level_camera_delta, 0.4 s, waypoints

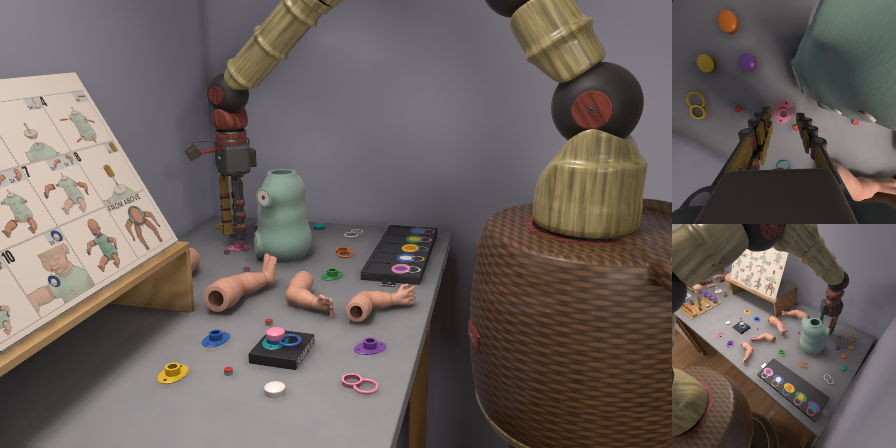R -214 388 1267, 0 100 0, 42 -1 -91, 40. Base. Camera 437, 0 29 96, 100 1 0

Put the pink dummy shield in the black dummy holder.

R502500502500510500500 B500500500
